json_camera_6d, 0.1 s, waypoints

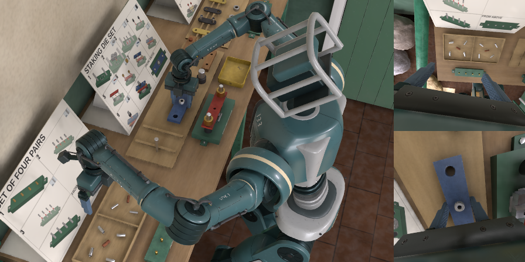R -54 -105 2129, -1 63 77, 95 25 -19, 48. L -257 166 1573, -2 63 77, 46 -68 57, 110. Base. Camera 1608, 2 -63 -77
{"right": {"position": [-0.054, -0.105, 2.129], "rotation": [0.313, -0.733, 0.604, 0.950, 0.250, -0.189], "gripper": 0.048}, "left": {"position": [-0.257, 0.166, 1.573], "rotation": [-0.887, -0.369, 0.278, 0.462, -0.679, 0.571], "gripper": 0.110}, "base": [0.000, 0.000, 0.000]}

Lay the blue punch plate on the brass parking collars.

{"right": {"position": [-0.039, -0.149, 2.062], "rotation": [0.321, -0.729, 0.605, 0.947, 0.262, -0.187], "gripper": 0.038}, "left": {"position": [-0.256, 0.166, 1.572], "rotation": [-0.887, -0.370, 0.277, 0.461, -0.679, 0.571], "gripper": 0.110}, "base": [0.000, 0.000, 0.000]}
